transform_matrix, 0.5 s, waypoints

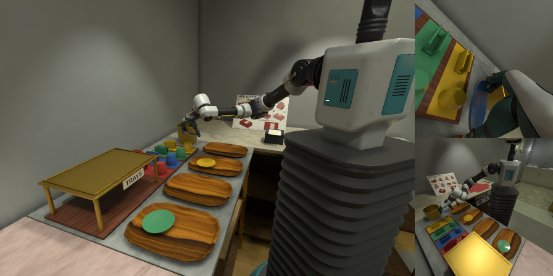R 374 -614 118, -26 -21 -94, 57 -82 3, 87, tips 15 -5 125, 24 100 125, 6 94 126, -10 42 56, -22 42 51. Base. Camera 656 398 445, -33 -89 -32, -94 34 2
matrix: 0.778 0.573 -0.257 0.374 0.534 -0.819 -0.209 -0.614 -0.330 0.025 -0.944 0.118; gripper: 0.087; thumb: 0.015 -0.005 0.125; index: 0.024 0.100 0.125; middle: 0.006 0.094 0.126; ring: -0.010 0.042 0.056; little: -0.022 0.042 0.051
base: 0.000 0.000 0.000

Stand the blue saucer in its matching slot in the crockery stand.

matrix: 0.688 0.718 0.110 0.494 0.705 -0.696 0.136 -0.582 0.174 -0.016 -0.985 0.122; gripper: 0.072; thumb: 0.016 0.012 0.128; index: 0.023 0.086 0.127; middle: 0.006 0.091 0.126; ring: -0.011 0.041 0.057
